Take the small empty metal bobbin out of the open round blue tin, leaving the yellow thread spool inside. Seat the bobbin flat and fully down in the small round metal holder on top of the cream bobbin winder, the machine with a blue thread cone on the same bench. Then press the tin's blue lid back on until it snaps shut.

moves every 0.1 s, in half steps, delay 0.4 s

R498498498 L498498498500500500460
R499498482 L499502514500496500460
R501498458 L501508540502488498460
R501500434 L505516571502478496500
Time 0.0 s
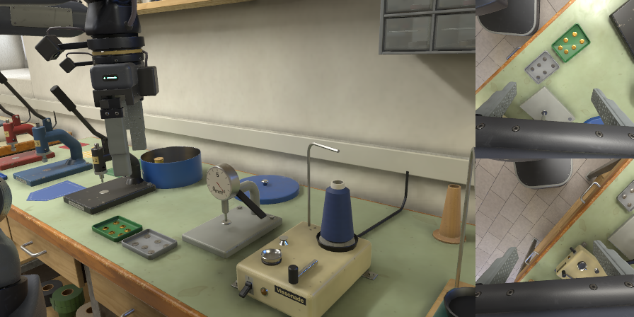C517 R460541384500600500495500600110e402483331 L433551467500600500495500600110e362484435

R502500424 L507522593504470494460
R501498428 L508524607504466494460
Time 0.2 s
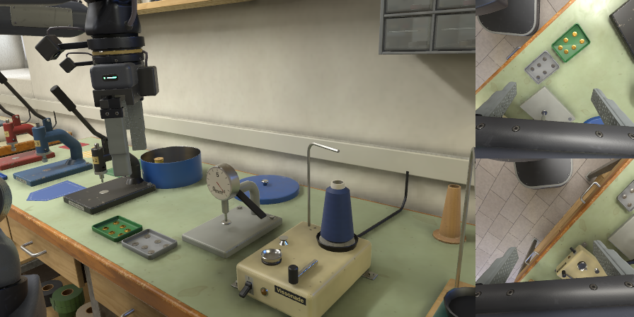C517 R460541383500600500495500600110e402483330 L433551468500600500494500600110e362484435

R503498436 L508526613504466494460
R501500456 L508526611504466494474
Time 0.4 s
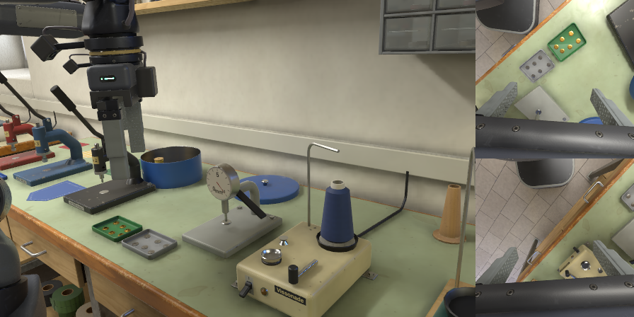C517 R460541377500600500495500600110e401481325 L434553475501600500487500599093e366484436

L506526611504466494500
R496498494 L508524613504466494500
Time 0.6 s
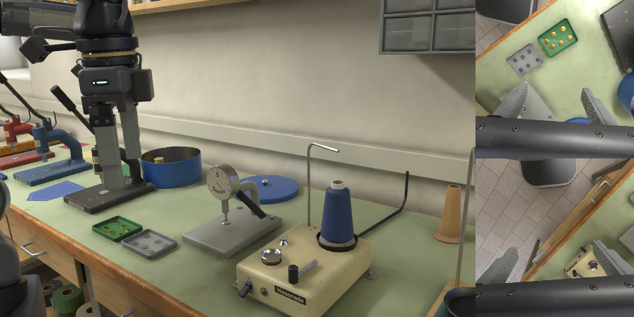C517 R461541369500600500495500600110e400481320 L435555486503600502475499597064e371483438

L508524613504466494500
L508526611504464494500
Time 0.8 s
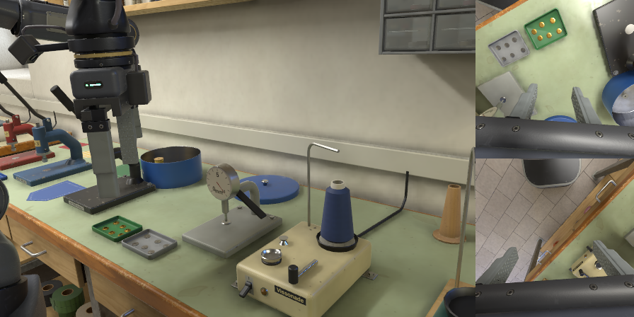C517 R461541365500600500495500600110e399480316 L436558497504600503464499593038e378484442

L506526611506464494500
L508526609506466494500
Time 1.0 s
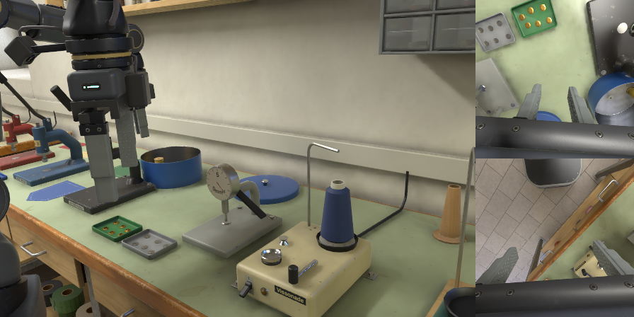C517 R461541364500600500495500600110e399480316 L437561509505600505453498588038e386486446

L508526611504466494500
L508532609504466494500
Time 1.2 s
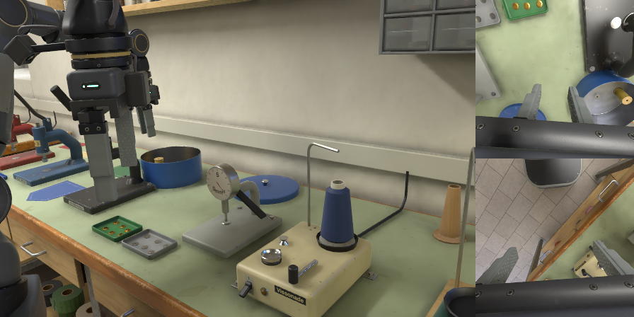C517 R461541364500600500495500600110e399480316 L438564521506600507442498581038e393489452

L508540605504466494500
L509550599504466494500
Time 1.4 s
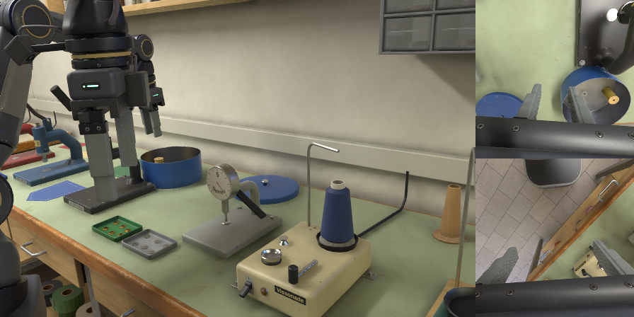C517 R461541364500600500495500600110e399480316 L438567532507599509432498574038e399494458

L508562589504468494500
L507564567504476496500
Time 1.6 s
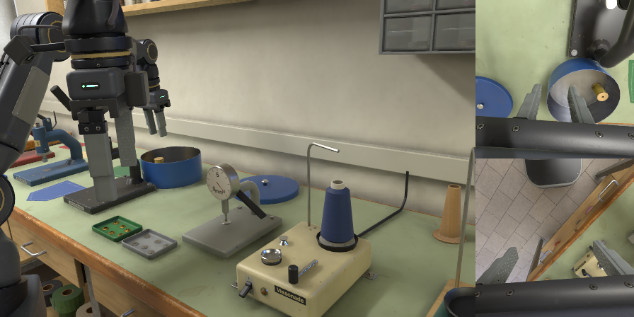C517 R461541364500600500495500600110e399480316 L439570544507599511424498565038e405502466

L507556541
L505538518502496498500
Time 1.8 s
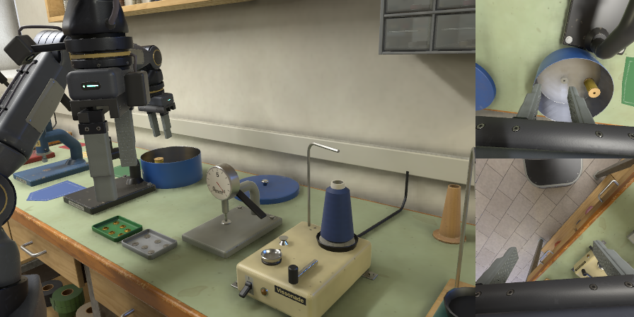C517 R461541364500600500495500600110e399480316 L440575555508599513417499555038e409511473

hold
L498500498
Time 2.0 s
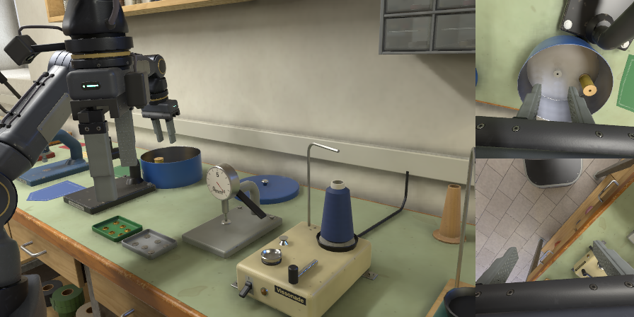C517 R461541364500600500495500600110e399480316 L441582562507599515412500547038e411520479

hold
hold
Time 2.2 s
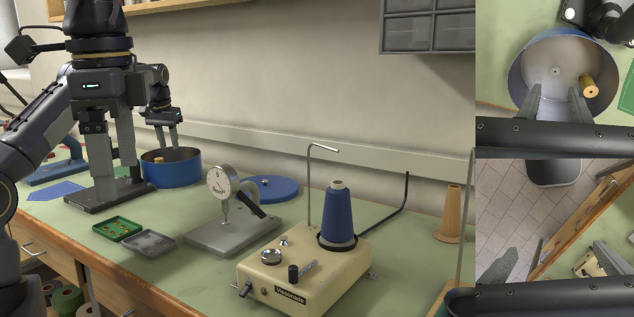C517 R461541364500600500495500600110e399480316 L442587565507599515411500546038e412525482

hold
hold
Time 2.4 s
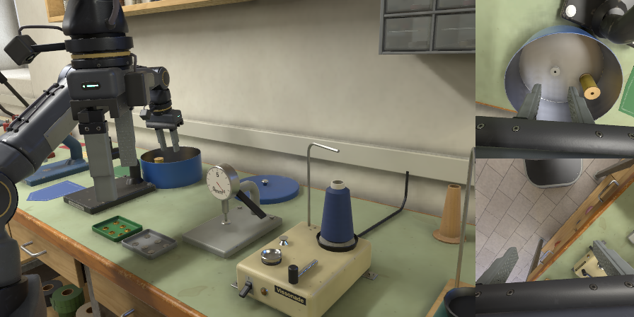C517 R461541364500600500495500600110e399480316 L442587565508598516411500545038e412525482

R496498496 L496496496
L496494496
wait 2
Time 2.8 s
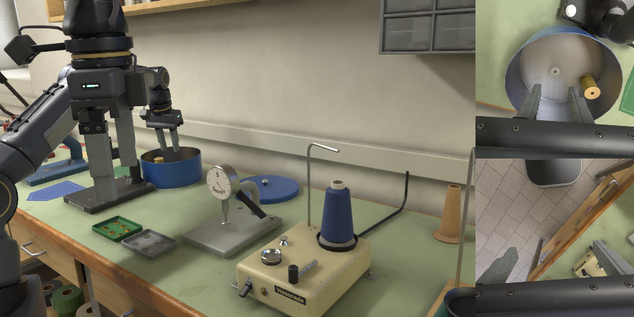C517 R461541364500600500495500600110e399480316 L442587565508598516411500546038e412525482

hold
L502522502
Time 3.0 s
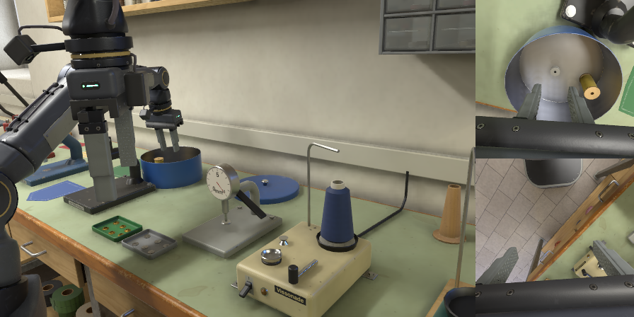C517 R461541364500600500495500600110e399480315 L442587565508598516411500546038e412524481

L503546508
L505574514
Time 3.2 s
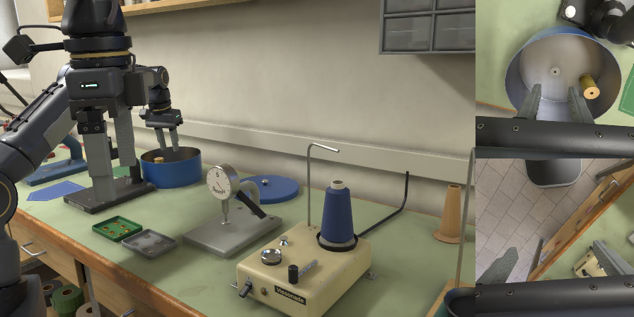C517 R461541364500600500495500600110e399480315 L442587565508598516411500546038e412524481

L507584517
L505576512
L504554506
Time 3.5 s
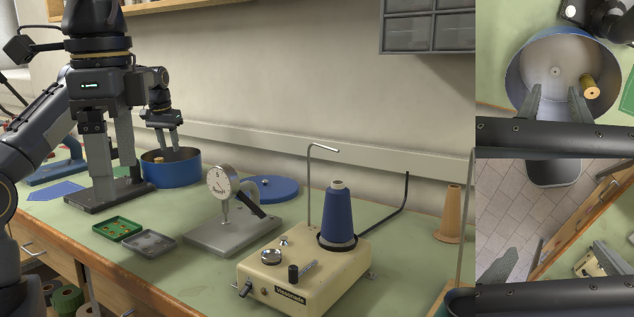C517 R461541364500600500495500600110e399480315 L442590565508598516411500546038e412527483

L500526502
hold
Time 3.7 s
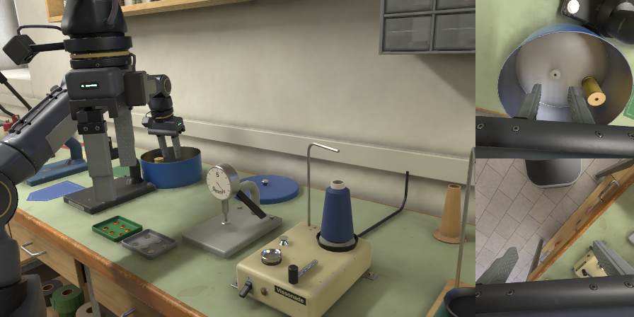C517 R461541364500600500495500600110e399480315 L443598567508599515411500546038e413532485

hold
hold
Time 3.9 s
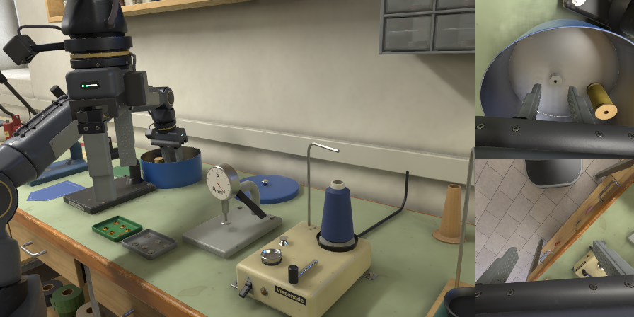C517 R461541364500600500495500600110e399480315 L444606569508599515411500546038e414536486

L498504498
L498510500
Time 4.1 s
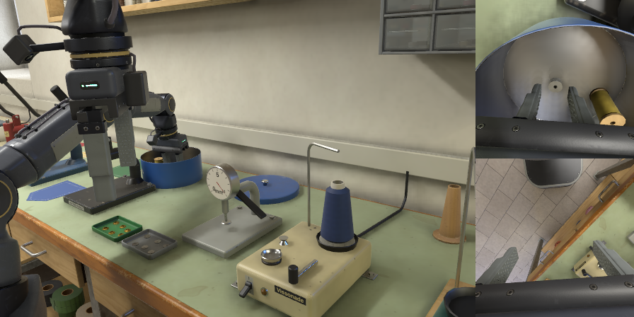C517 R461541364500600500495500600110e399480315 L444608569508598515411500546038e414537486

L498512500
L500508500
hold
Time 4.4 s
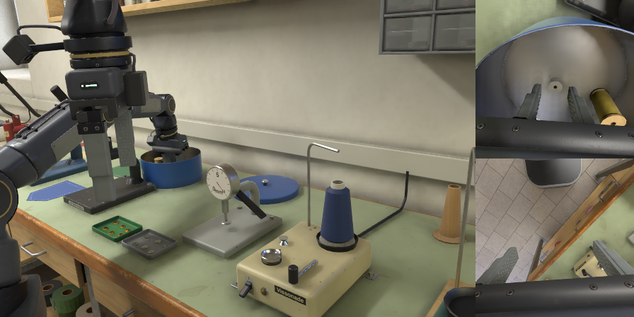C517 R461541364500600500495500600110e399480315 L444608569508598516411500546038e414537486

hold
hold
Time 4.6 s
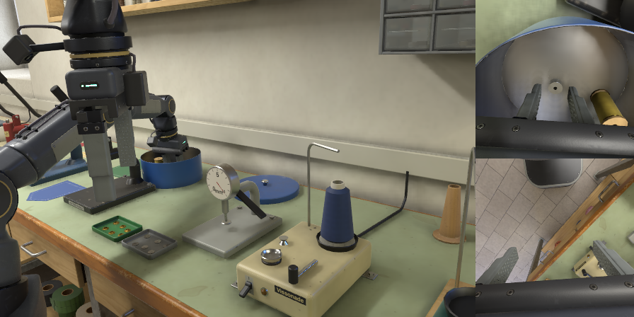C517 R461541364500600500495500600110e399480315 L444609569508598516411500546038e414538487

L498498496500500500462
hold
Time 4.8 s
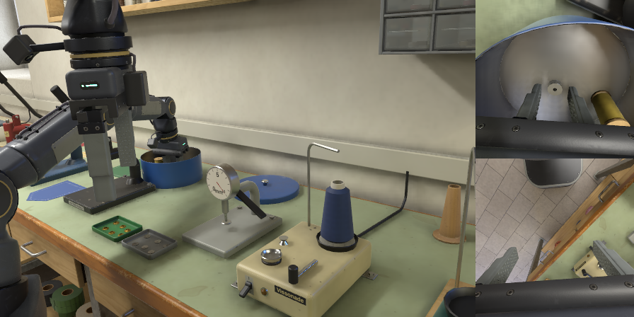C517 R461541364500600500495500600110e399480315 L444610569508598516411500546038e414539487

hold
hold
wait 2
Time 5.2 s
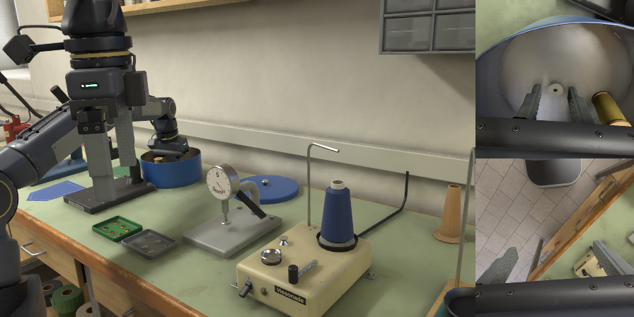C517 R461541364500600500495500600110e399480315 L444611569508598515411500546038e414539487

hold
hold
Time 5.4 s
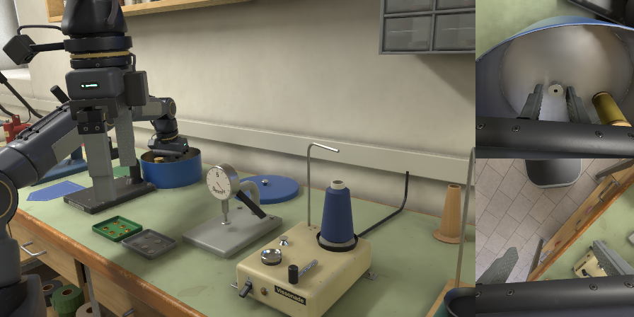C517 R461541364500600500495500600110e399480315 L444611569508598516411500546021e414539487

L494470494
L493440489
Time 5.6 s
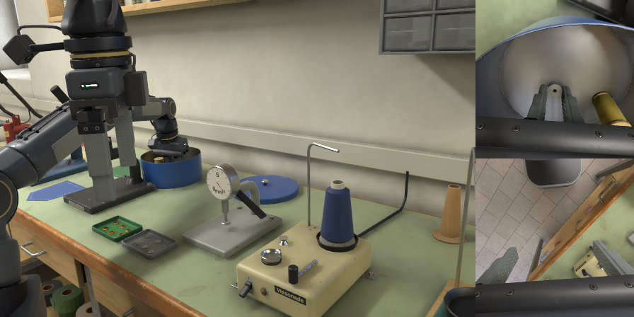C517 R461541364500600500495500600110e399480315 L444611569508598516411500546020e414539487

L491406485
L489394479
L490388473500502500500
L493392463500504500500
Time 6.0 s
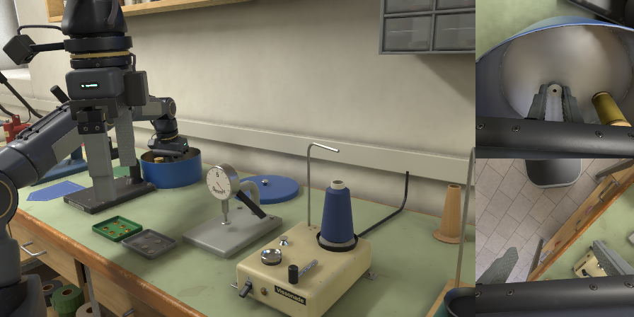C517 R461541364500600500495500600110e399480315 L444607569508598516411500546020e413535486

L494410439500506500500
L500436416498506500500
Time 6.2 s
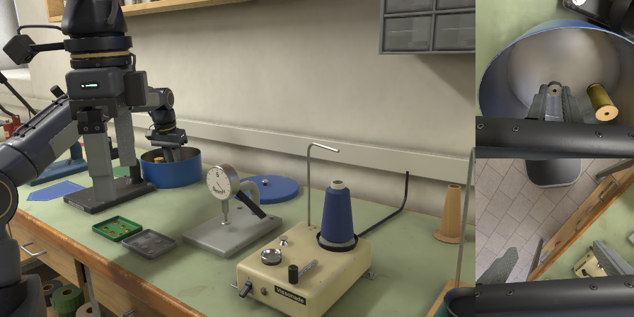C517 R461541364500600500495500600110e399480315 L443598567508598516411500546020e412529484

L506466396498506500500
L508486386500506500500
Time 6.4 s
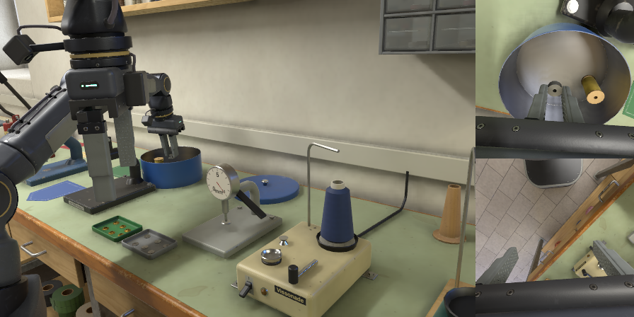C517 R461541364500600500495500600110e399480315 L442586565508598516411500546020e411522480

L509496382500506500500
L509498382500506500500
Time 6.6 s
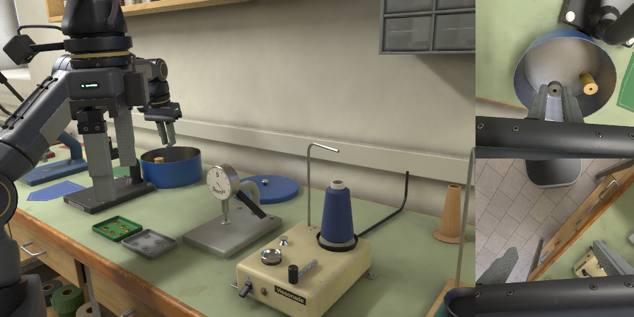C517 R461541364500600500495500600110e399480315 L442578558509598516412500548020e409511473

L508500384498508500500
L508500384498508502500
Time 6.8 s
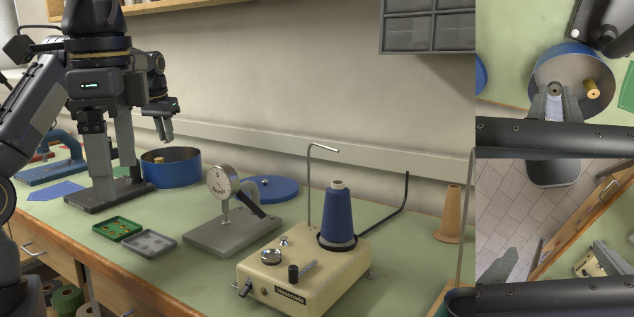C517 R461541364500600500495500600110e399480316 L443575547509598515413500550020e407502465

L513498383498508502500
L517498383500506500500
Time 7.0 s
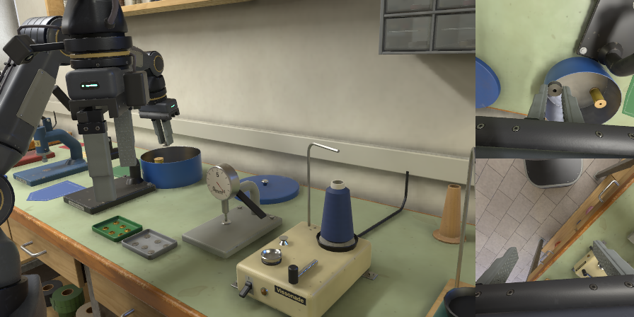C517 R461541364500600500495500600110e399480316 L444575535509598516415500552020e402495457

L520498385500506500500
L524498387498506500500
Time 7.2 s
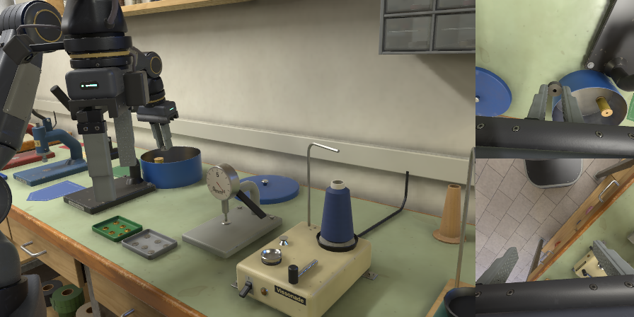C517 R461541364500600500495500600110e399480316 L445575524510598515416500554020e397490452

L530498388498508500500
L532498390498506500500
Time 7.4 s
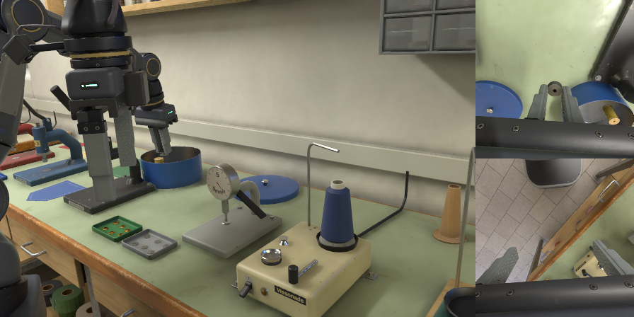C517 R461541364500600500495500600110e399480316 L447575512510598515418499557020e392487448

L536498390500506500500
L542498391500508500500
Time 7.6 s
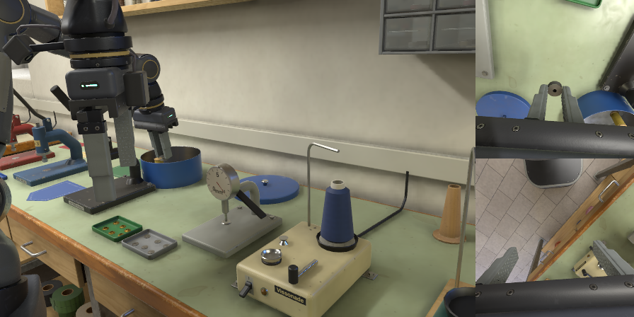C517 R461541364500600500495500600110e399480316 L449575500510598515419499558020e387485445

L548498393500508500500
L552498395498506500500
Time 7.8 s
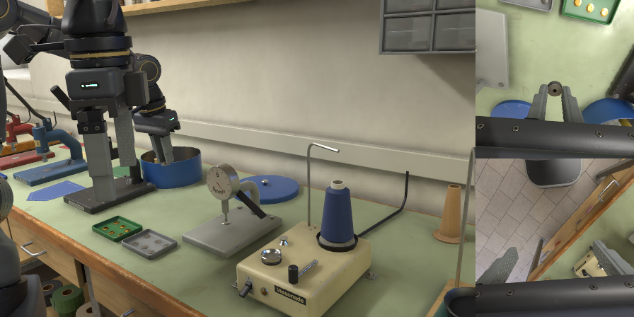C517 R461541364500600500495500600110e399480316 L452575489511598514420500560020e385485444

L553498400498506500500
L557498404500508500500
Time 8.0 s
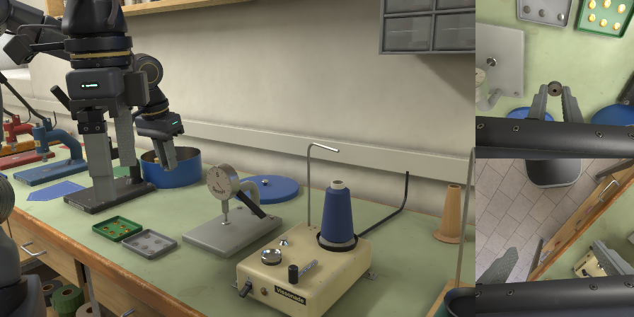C517 R461541364500600500495500600110e399480316 L456575478511598514422499562020e384485443

L565498406500508500500
L569498407500506498500
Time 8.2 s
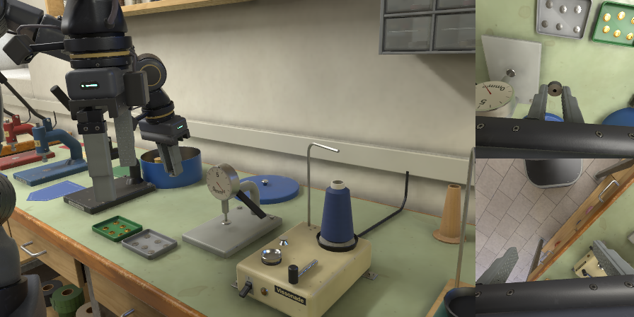C517 R461541364500600500495500600110e399480316 L462575467511598514423499564020e387485443

L573498409500506498500
L573498411500508498500
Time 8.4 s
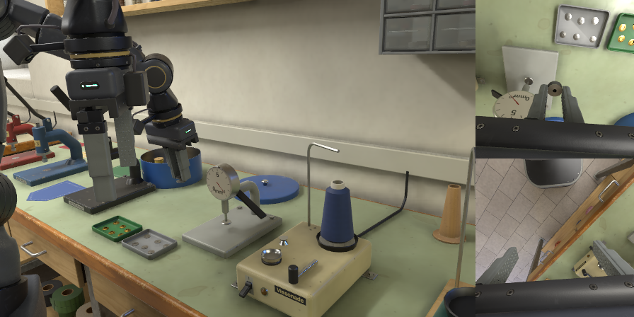C517 R461541364500600500495500600110e399480316 L467575457511599513425500566020e391485442

L575498413498508500500
L575498413498506500500
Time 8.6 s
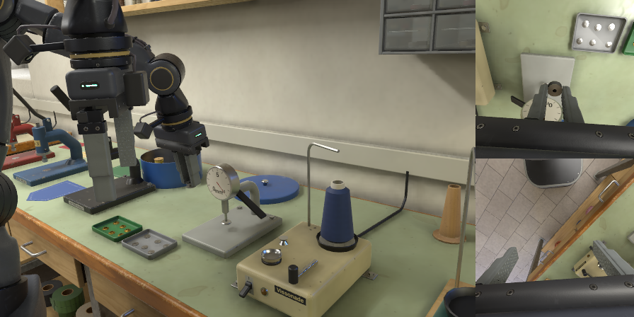C517 R461541364500600500495500600110e399480316 L474575448511599513426499568020e398486441

L574500415500506500500
L575504411500508498500
